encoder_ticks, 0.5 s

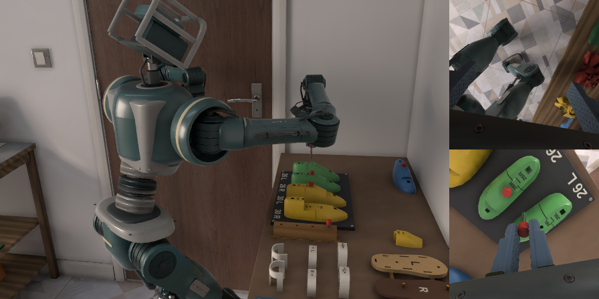R joints 85 31 -75 81 -96 102 38, 531 -163 170, -1 0 -100, -19 98 0, 13. L joints 96 41 -78 142 105 -96 148, 250 120 202, 1 0 -100, 70 -71 1, 110. Torso joints 346. Base. Camera -588 -1121 716, 57 74 -36, 78 -62 -4
3012,2400,1195,2972,957,3207,2480,13,3142,2510,1163,3664,3247,956,3727,110,346,0,0,2048

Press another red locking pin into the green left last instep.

3012,2280,1173,2797,923,3165,2423,0,3142,2511,1163,3664,3247,957,3726,110,346,0,0,2048
